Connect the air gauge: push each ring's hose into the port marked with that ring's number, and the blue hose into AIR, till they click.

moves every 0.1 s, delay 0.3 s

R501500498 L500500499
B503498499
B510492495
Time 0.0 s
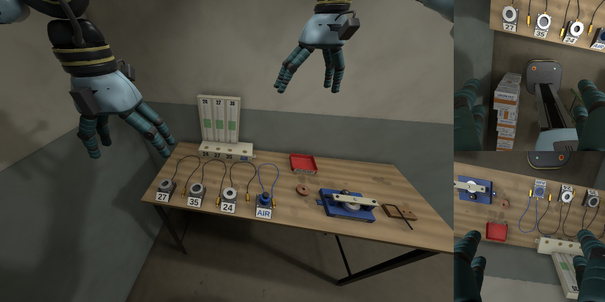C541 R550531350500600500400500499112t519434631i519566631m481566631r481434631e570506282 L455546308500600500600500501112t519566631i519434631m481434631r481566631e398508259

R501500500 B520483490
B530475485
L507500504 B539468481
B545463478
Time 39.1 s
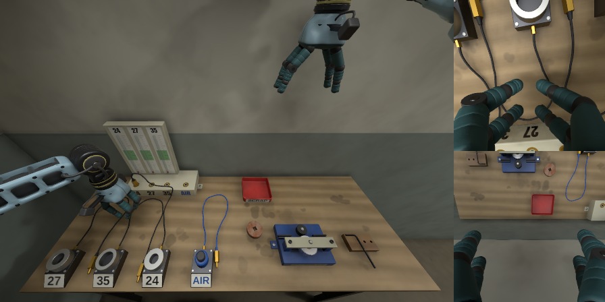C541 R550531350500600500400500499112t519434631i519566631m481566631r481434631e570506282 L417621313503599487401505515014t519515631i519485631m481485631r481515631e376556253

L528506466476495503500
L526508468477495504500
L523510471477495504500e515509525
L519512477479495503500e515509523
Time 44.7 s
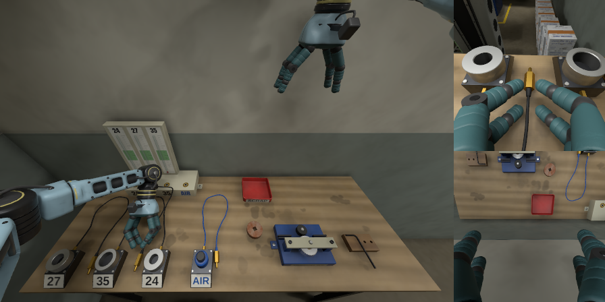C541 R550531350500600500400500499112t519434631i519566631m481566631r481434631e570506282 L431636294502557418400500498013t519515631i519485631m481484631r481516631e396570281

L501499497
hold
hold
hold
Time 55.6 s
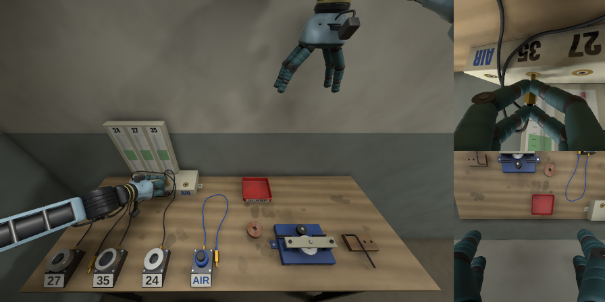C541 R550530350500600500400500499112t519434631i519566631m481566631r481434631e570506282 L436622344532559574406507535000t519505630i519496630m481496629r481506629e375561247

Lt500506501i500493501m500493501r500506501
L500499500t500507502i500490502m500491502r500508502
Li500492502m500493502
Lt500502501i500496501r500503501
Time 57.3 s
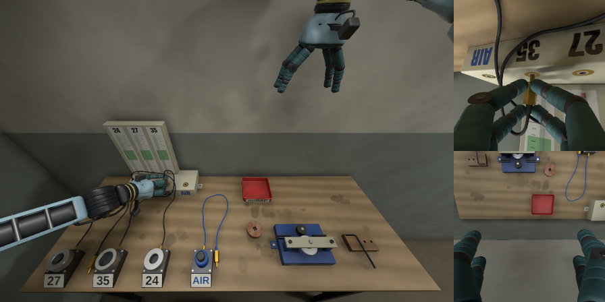C541 R550530350500600500400500499112t519434631i519566631m481566631r481434631e570506282 L436622345532559574406507535000t519507631i519492631m481489631r481510631e375561247

Lt500496498i500505498m500503499r500497499
Lt500492496i500513494m500511496r500489496
Lt500486493i500521489m500519492r500482492
Lt500483491i500526485m500523488r500478489
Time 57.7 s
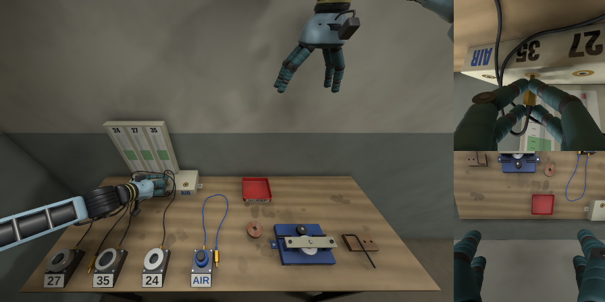C541 R550530350500600500400500499112t519434631i519566631m481566631r481434631e570506282 L436623345532559574406507535000t519505632i519492633m481488631r481511631e375561247

Li500526485r500478489
L500500499t500482489i500528483m500520488r500480488
L500501498t500485492i500523487m500516492r500485492
L499502498497500502500t500490495i500517492m500510496r500491496
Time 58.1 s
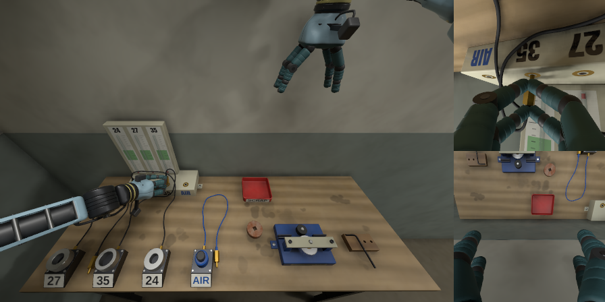C541 R550530350500600500400500499112t519434631i519566631m481566631r481434631e570506282 L436623345532559574406507535000t519503632i519493632m481495629r481506629e375561248

L499501498493500503500t500494497i500511494m500504498r500496498
L499501498489500505500t500497498i500507497m500500499r500500499
L500501499485500506500i500507496r500500499e503495515
L500503499485500506500
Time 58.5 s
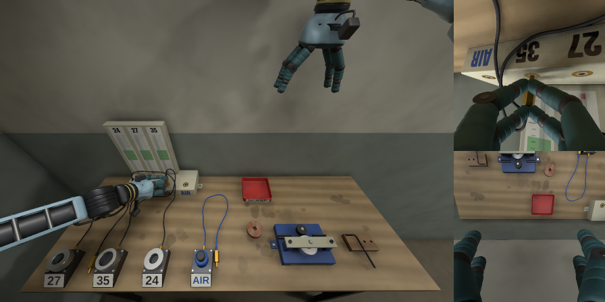C541 R550530350500600500400500499112t519434631i519566631m481566631r481434631e570506282 L436623344531562572406506535000t519504632i519493633m481494630r481506630e375561248

L500505499488500505500t500496498m500502500
L500509498492500504500i500507497
L499515499t500497498r500498500
L498519500i500506497
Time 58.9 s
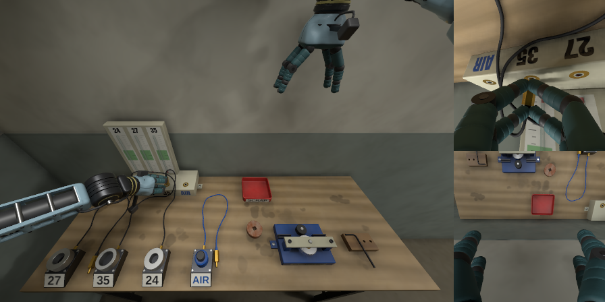C541 R550531350500600500400500499112t519434631i519566631m481566631r481434631e570506283 L435623344527572563406506534000t519505631i519493632m481493629r481507629e375560251

L500513501
L501511499t500497498i500510495m500506498r500494498
L501510500
hold
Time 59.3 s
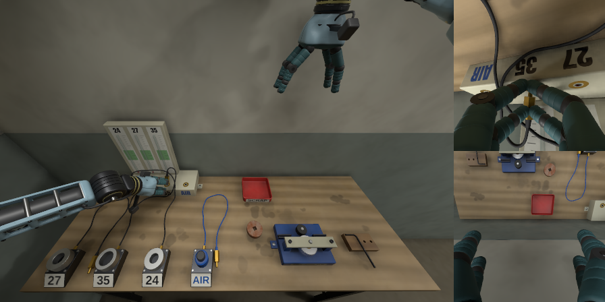C541 R550531350500600500400500499112t519434631i519566631m481566631r481434631e570506283 L435626344525576559406505534000t518503629i519491632m481493630r481507630e377560254

Lt501499500m500506498
L500505502i500510496m500505498
Lt501500501i500509496
L500501502t501501501
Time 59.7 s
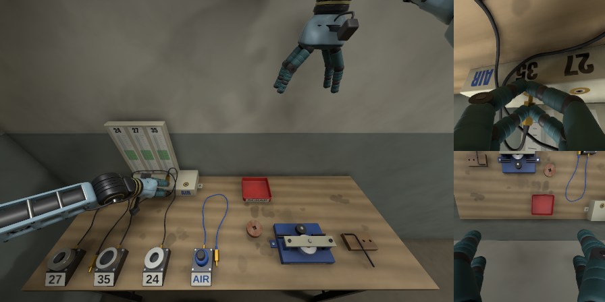C541 R550531350500600500400500499112t519434631i519566631m481566631r481434631e570507284 L435628344525576559406505534000t518501628i519491632m481494630r481507630e377561255

L500496502
L500492503t501500499i500510495m500506497r500494497
L500489503i500510495m500507497r500493497
L501490501
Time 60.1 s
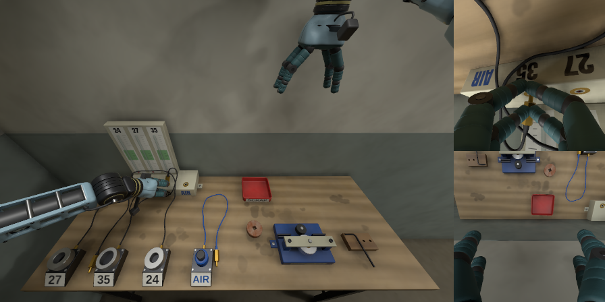C541 R550531350500600500400500499112t519434631i519566631m481566631r481434631e570506283 L435628344525577559406505533000t518502628i519491631m481494630r481507630e376561255

L501493499t500501500i500502499m500501499r500499499
Lt500503500
Lt500507502i500496502m500501501r500499501
hold
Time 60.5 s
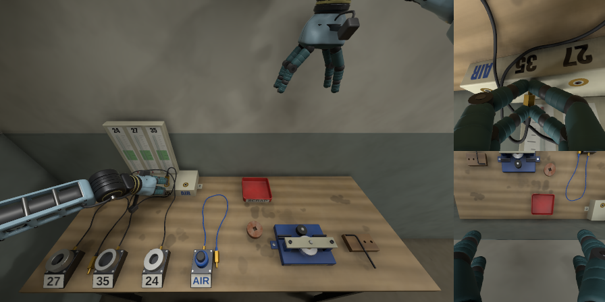C541 R550531350500600500400500499112t519434631i519566631m481566631r481434631e570506282 L436625344525577559406505533000t519505629i519493630m481494630r481506630e377560253

Li500498501
Li500501500m500502500r500497500
Lt500500501i500502500
Lt500502500i500501499m500503499r500497499
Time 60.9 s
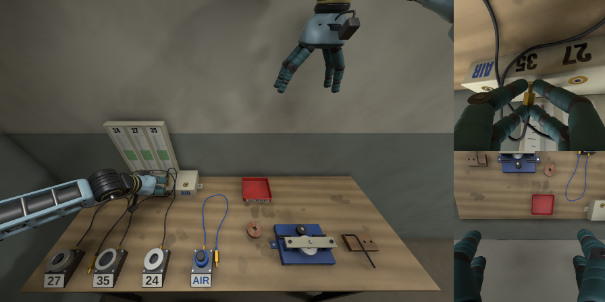C541 R550530350500600500400500499112t519434631i519566631m481566631r481434631e570506282 L435624344525577559406505533005t519511630i519490631m481493631r481507631e376560253

L501498499t500491495i500516491m500518490r500482490
L501497500t500481489i500528481m500531480r500469480
L501495500t500478487i500532476m500536473r500464473
L501493501t500485492i500522485m500530480r500471480
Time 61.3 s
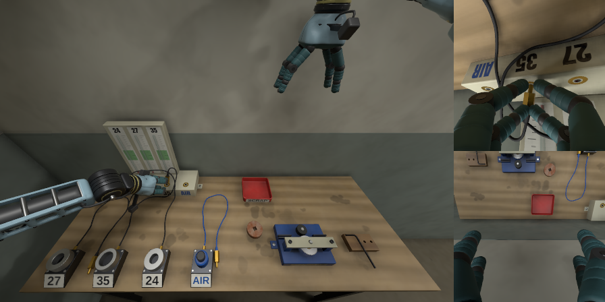C541 R550530350500600500400500499112t519434631i519566631m481566631r481434631e570506282 L435624344525576559406505533004t519512631i519492631m481493631r481507631e376560253

L501492501t500492496i500513492m500521487r500480487
L501493501t500498499i500505497m500512493r500488493
L501495500t500500499i500502498m500509494r500491494
Lt500504501i500495501m500500498r500500498
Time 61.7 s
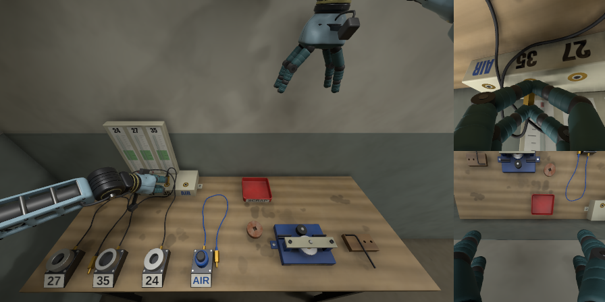C541 R550531350500600500400500499112t519434631i519566631m481566631r481434631e570506282 L436623344525577559406505533000t519508628i519498627m481495631r481505631e376560253

Lt500508502i500487503m500490500r500510500
Lt500508503i500485504m500488501r500512501
Lt500505502i500489503m500490501r500509501
Lt500501501i500495501m500495501
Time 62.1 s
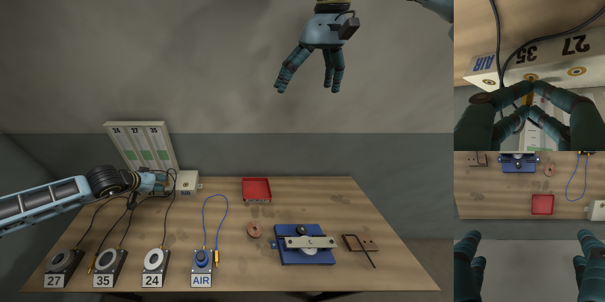C541 R550530350500600500400500499112t519434631i519566631m481566631r481434631e570506282 L436621344525576559406505533003t519513629i519493628m481492630r481508630e376559253

Lt500499500i500499500m500499500r500501500
Li500501500m500501500
Lt500499500r500499500
Lt500499500
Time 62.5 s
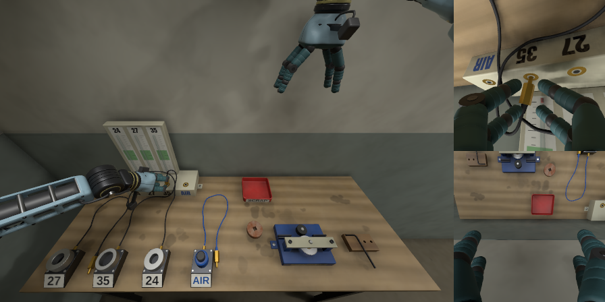C541 R550531350500600500400500499112t519434631i519566631m481566631r481434631e570506282 L436621344525576559406505533018t519517631i519483631m481483631r481517631e376559253

L502499499t500499500i500501500m500501500
L504499499t500499500i500501500m500501500r500499500
L505500499t500499500i500501500
L506500501t500499500i500501500m500501500r500499500
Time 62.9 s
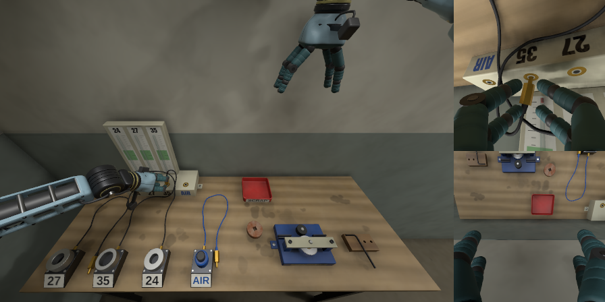C541 R550531350500600500400500499112t519434631i519566631m481566631r481434631e570506282 L436622344525577559406505533016t519516631i519484631m481484631r481516631e376559253

L505500502t500499500i500501500
L505500503500501500500
L503500503
hold
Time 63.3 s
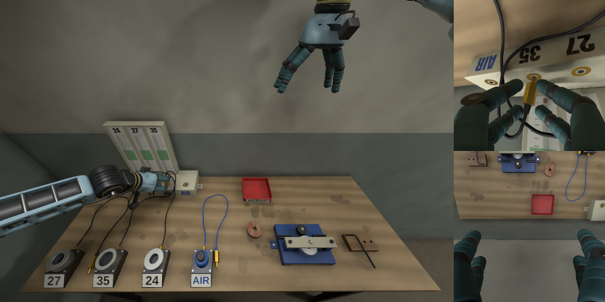C541 R550531350500600500400500499112t519434631i519566631m481566631r481434631e570506282 L437622345525577559406505533014t519515631i519485631m481485631r481515631e377560254

L502499500
hold
hold
hold
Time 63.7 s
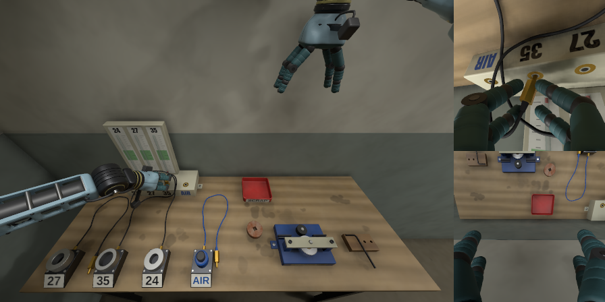C541 R550531350500600500400500499112t519434631i519566631m481566631r481434631e570506282 L438622346526577559406505534013t519515631i519485631m481485631r481515631e377560256

hold
L501499500502500499500t500505500i500495500m500495500r500505500
L501499501505499498500
L501499502510499496500
L501499503513499494500m500496501
L502499504515500494500m500496501
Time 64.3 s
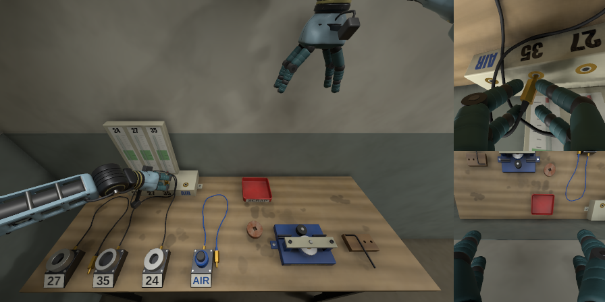C541 R550531350500600500400500499112t519434631i519566631m481566631r481434631e570506282 L438622346526576560406506534017t519517631i519484631m481484631r481517631e377560255

L502499504515500494500
L503499503513500495500
L502500502510500496500
L502500501506500497500
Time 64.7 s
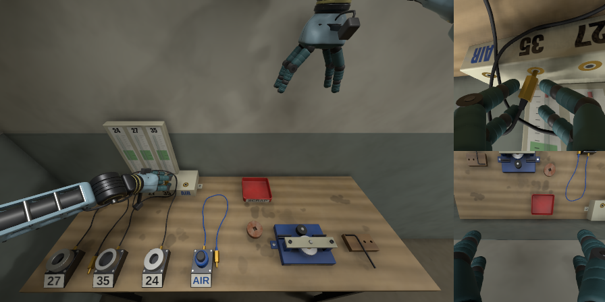C541 R550530350500600500400500499112t519434631i519566631m481566631r481434631e570506282 L438621348530564570406506534023t519519631i519481631m481481631r481519631e376562252

L501500500r500500501
hold
hold
hold
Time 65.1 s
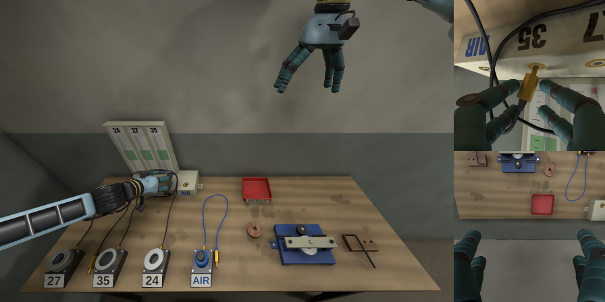C541 R550531350500600500400500499112t519434631i519566631m481566631r481434631e570506282 L439621349533555577407507535023t519519631i519481631m481480631r481519631e376563251

Lt500495500i500505500m500504500r500494499
L500499499m500505500
Lt500495500i500505500
Lt500499500i500502500m500501500r500498500
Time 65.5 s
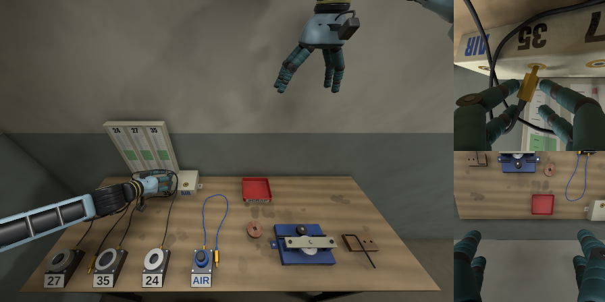C541 R550531350500600500400500499112t519434631i519566631m481566631r481434631e570506282 L439621349533554577407507535022t519519631i519481631m481480631r481519632e376563251

Lt500493498i500510497m500509497r500490497
Lt500487495i500519492m500517493r500482493
Lt500484493i500523489m500522490r500479490
Lt500484493i500522489
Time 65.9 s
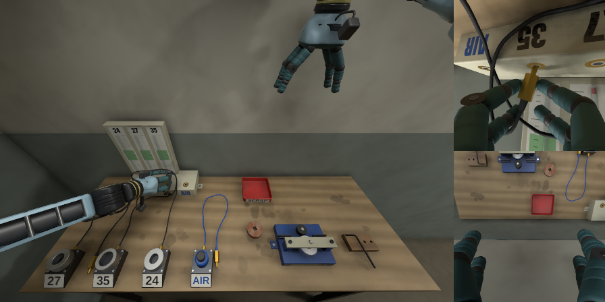C541 R550531350500600500400500499112t519434631i519566631m481566631r481434631e570506282 L439621349533554577407507535016t519516631i519484631m481485631r481514631e376563251

Li500521491m500513494r500488494
Lt500485494i500520491m500512494r500489494
L500499499t500486494i500519491m500511494
L498499500i500518492m500511495r500490495
L497499500t500487495m500510495
L497499501i500517492r500491495e500504498
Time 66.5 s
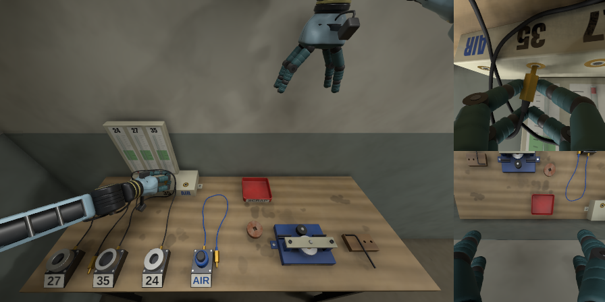C541 R550531350500600500400500499112t519434631i519566631m481566631r481434631e570506282 L439621349533554577407507535011t518514631i519487631m481493628r481505628e376563251

L498499500
Lt500488495i500517493m500509496r500492496
Li500516493
Lm500508496
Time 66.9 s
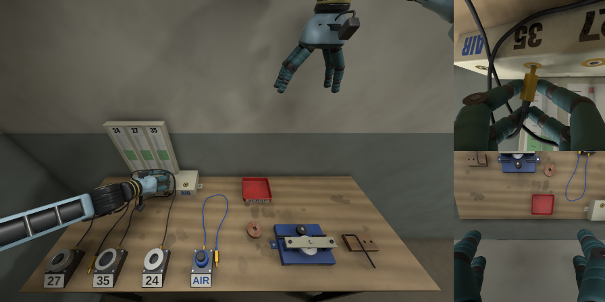C541 R550531350500600500400500499112t519434631i519566631m481566631r481434631e570506282 L437621350533554577407507535011t518514631i519487631m481493628r481505628e376563250

hold
hold
L501500500499500499500t500489496
L500499500498500497500
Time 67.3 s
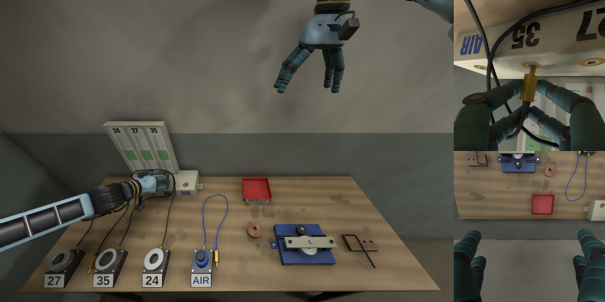C541 R550531350500600500400500499112t519434631i519566631m481566631r481434631e570506282 L437621350533554577407507535011t518514631i519487631m481493628r481505628e376564250

L500499500497500494500
L499499501496500493500
L499500501497500493500
L500501501498500494500i500515494m500507497r500493497
L501503499
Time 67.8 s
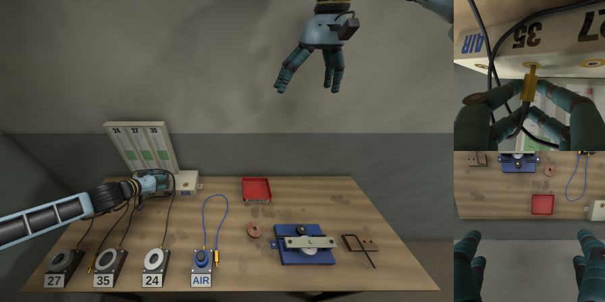C541 R550531350500600500400500499112t519434631i519566631m481566631r481434631e570506282 L437621350535555576407511535011t518514631i519487631m481493628r481505628e376564250

L501505499499500499500r500494497
L501505499t500490496i500514494m500506497
L501505499
Lt500491497i500513495m500505498r500495498
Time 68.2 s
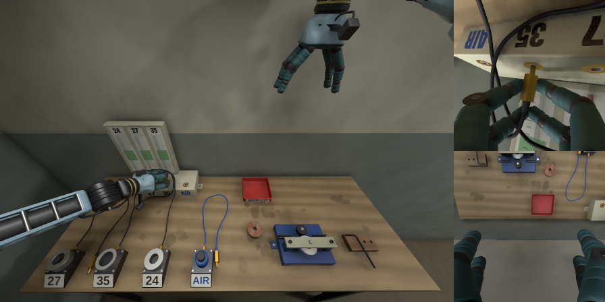C541 R550531350500600500400500499112t519434631i519566631m481566631r481434631e570506282 L437622350539555574408519534011t518514631i519487631m481493628r481505628e376564250

Lm500506498
Lt501490497i500515494m500507497r500493497
hold
L501502499t501491497i500514495m500506498r500494498
